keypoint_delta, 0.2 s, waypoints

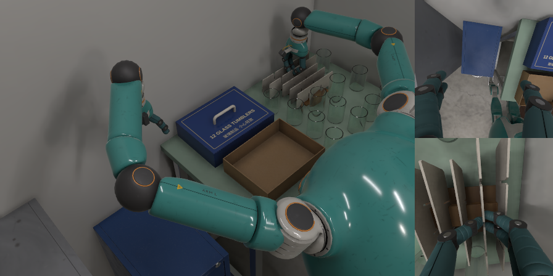R 235 1103 1401, -6 100 6, -63 -8 77, 0, tips 0 -8 145, 12 6 146, -12 7 146. L -241 892 855, 0 100 0, 71 0 71, 126, tips 0 75 145, 12 -74 147, -12 -74 147. Base. Camera 1968, -6 72 70, 100 8 0

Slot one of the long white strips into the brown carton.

R500450500503500497497500503t500514493i500489495m500489495 L500500500 B500500500
